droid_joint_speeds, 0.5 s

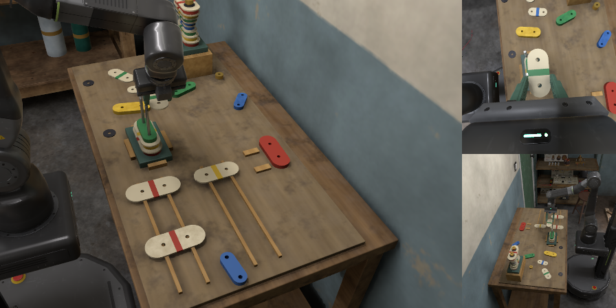R joints 2 13 94 32 76 79, 427 44 203, 1 51 -86, 100 -1 1, 45. Torso joints 372. Camera 250 -843 823, 29 69 -67, 93 -36 4

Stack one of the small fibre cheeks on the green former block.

[-0.14, -0.08, 0.15, 0.02, -0.07, 0.00, 0.71, 0.000]
